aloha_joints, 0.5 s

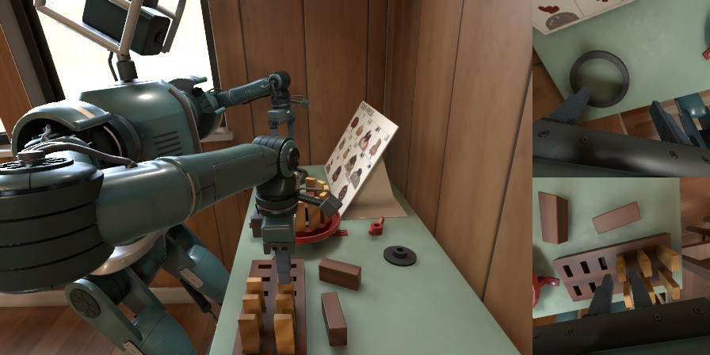R joints 100 49 -104 122 -88 81 -116, 376 -173 121, 0 0 -100, 15 -99 0, 26. L joints 116 110 -103 128 -89 103 -1, 258 450 169, 1 -1 -100, -35 -94 0, 91. Torso joints 330. Base. Camera 487 -607 480, -26 89 -38, 97 24 -10
[2.017, 1.917, -1.795, 2.228, -1.562, 1.804, -0.026, 0.83, 1.741, 0.852, -1.821, 2.131, -1.542, 1.407, -2.029, 0.24, 0.330, 0.000, 0.000, 0.000]

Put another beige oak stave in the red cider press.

[2.017, 1.917, -1.795, 2.229, -1.562, 1.804, -0.026, 0.83, 1.685, 0.840, -1.849, 2.119, -1.607, 1.367, -2.011, 0.00, 0.330, 0.000, 0.000, 0.000]
